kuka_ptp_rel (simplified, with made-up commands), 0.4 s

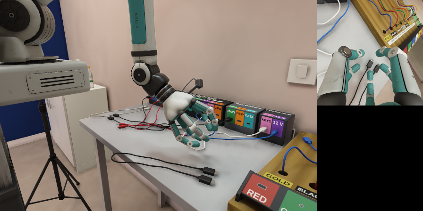R joints 28 38 140 38 -46 107, 401 -308 102, 31 -66 -68, -95 -21 -23, 55, tips 0 -36 147, 34 -11 146, 21 29 146, -21 29 147, -34 -11 147. Torso joints 807. Base. Camera -31 -608 350, 62 72 -29, 75 -66 -3

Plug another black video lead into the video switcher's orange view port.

PTP_REL {A1 0.64, A2 1.47, A3 -0.68, A4 1.47, A5 -0.52, A6 0.85}
GRIP(55.0)
